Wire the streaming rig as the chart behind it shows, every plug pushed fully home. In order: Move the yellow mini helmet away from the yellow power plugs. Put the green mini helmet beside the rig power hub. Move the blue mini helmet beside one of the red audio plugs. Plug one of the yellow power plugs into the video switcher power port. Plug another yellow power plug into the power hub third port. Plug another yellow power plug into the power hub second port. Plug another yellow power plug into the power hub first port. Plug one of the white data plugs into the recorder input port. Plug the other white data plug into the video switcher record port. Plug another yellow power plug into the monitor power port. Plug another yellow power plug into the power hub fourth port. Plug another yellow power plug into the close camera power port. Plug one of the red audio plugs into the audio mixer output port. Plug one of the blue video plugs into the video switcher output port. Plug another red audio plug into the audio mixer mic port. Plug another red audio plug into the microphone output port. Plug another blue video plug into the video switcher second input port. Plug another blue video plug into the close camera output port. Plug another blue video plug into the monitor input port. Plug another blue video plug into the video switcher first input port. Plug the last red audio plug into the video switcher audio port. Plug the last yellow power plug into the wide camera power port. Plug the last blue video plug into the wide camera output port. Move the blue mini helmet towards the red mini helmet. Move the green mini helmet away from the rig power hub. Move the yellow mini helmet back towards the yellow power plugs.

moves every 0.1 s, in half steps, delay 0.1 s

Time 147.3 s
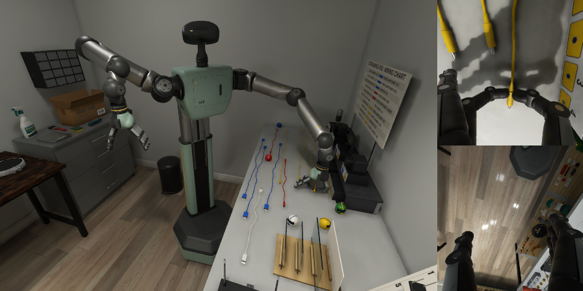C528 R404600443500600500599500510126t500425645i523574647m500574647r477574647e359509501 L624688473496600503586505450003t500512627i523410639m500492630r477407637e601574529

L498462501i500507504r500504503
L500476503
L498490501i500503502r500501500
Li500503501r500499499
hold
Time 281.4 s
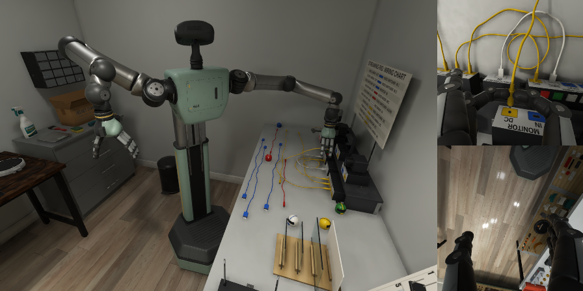C528 R399600426500600500599500510126t500425645i523574647m500574647r477574647e353509482 L660661529495599486533514593003t500513627i523415642m500493629r477422645e607568585

L524530492
L513518498
L504506499
hold
hold
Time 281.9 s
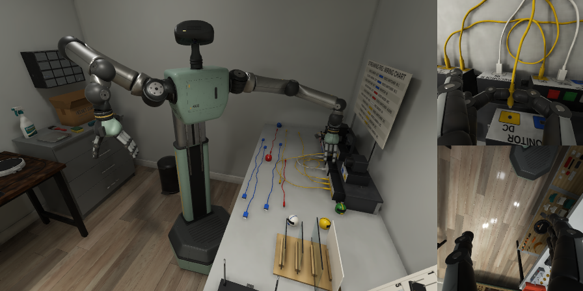C528 R399600426500600500599500510126t500425645i523574647m500574647r477574647e353509483 L665667527496599487534514593003t500513627i523415642m500493629r477422645e609572574

hold
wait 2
L500498503
hold
hold
L503496498
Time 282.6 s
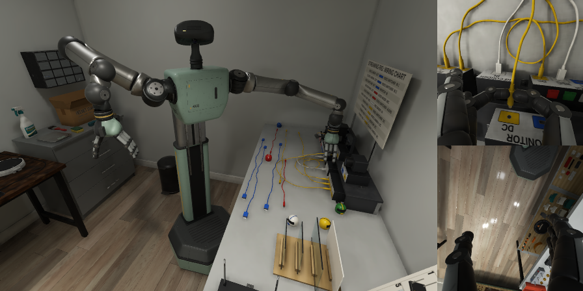C528 R399600426500600500599500510126t500425645i523574647m500574647r477574647e353509483 L665667528496599487533514593003t500513627i523415642m500493629r477422645e609572575

L509496496
L514498495
L515498494
L511496495
L508496497
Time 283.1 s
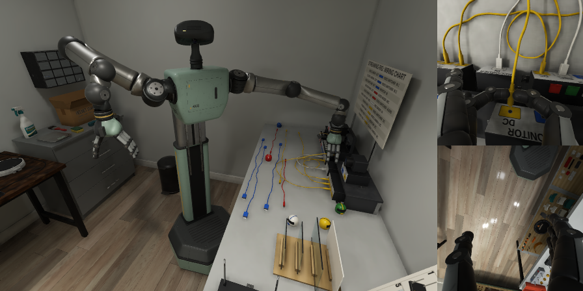C528 R399600426500600500599500510126t500425645i523574647m500574647r477574647e353509483 L669667526496599487534514593003t500513627i523415642m500493629r477422645e609573569

L506498498
L504498499
L504498499
L504498499
L506498498
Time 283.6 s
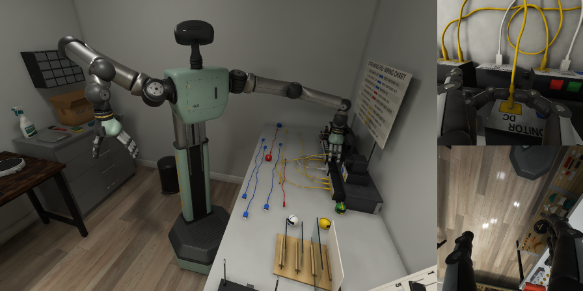C528 R399600426500600500599500510126t500425645i523574647m500574647r477574647e353509483 L671667526496599487534514593003t500513627i523415642m500493629r477422645e610574564

L506496495
L508498494
L511498495
L514498492e500498456
L516498491e498496452
